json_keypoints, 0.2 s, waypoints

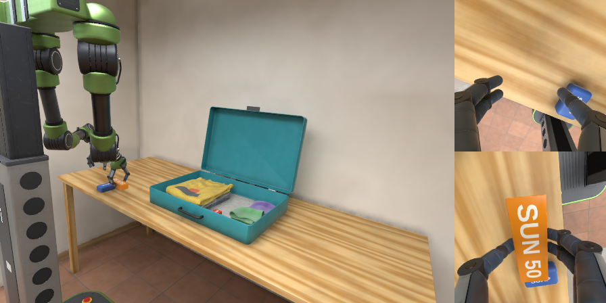R 396 174 87, 0 0 -100, -99 12 0, 39, tips 0 -28 145, 12 29 146, -12 29 146. L 429 451 118, 5 8 -100, 29 -96 -6, 82, tips 0 50 146, 12 -49 146, -12 -49 146. Base. Camera -433 -1111 636, 81 54 -23, 56 -82 6
{"right": {"points": [395.4, 173.6, 206.9, 425.1, 170.5, 86.9, 366.3, 177.8, 86.8], "thumb": [0.0, -27.8, 144.7], "index": [11.5, 28.6, 146.4], "middle": [-11.5, 28.6, 146.2]}, "left": {"points": [423.7, 441.2, 237.7, 444.1, 402.1, 115.0, 414.6, 499.9, 121.6], "thumb": [0.0, 50.4, 145.5], "index": [11.5, -49.1, 146.3], "middle": [-11.5, -48.9, 146.3]}, "base": [0.0, 0.0, 0.000]}

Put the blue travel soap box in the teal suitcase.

{"right": {"points": [413.6, 142.7, 245.2, 435.2, 136.8, 125.2, 392.3, 149.2, 125.1], "thumb": [0.0, -9.0, 138.8], "index": [11.5, 12.7, 142.4], "middle": [-11.5, 12.7, 142.2]}, "left": {"points": [420.3, 426.1, 234.9, 437.6, 384.4, 112.3, 413.2, 484.3, 118.2], "thumb": [0.0, 50.5, 145.5], "index": [11.5, -48.9, 146.3], "middle": [-11.5, -49.3, 146.3]}}
